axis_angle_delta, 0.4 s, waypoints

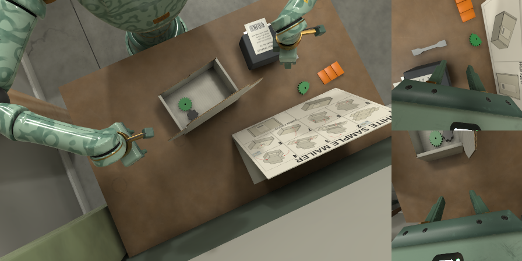R 469 -260 182, -1 18 -98, 100 7 0, 59. L 464 298 117, 23 21 -95, 81 -58 6, 49. Base. Camera 593 -135 1051, -8 5 -100, 50 87 1

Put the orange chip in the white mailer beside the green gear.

right position: 0.0 0.0 0.0
left position: 8.7 11.6 -3.9; rotation: 0.07 0.09 0.99 27.9
base: 0.0 0.0 0.0
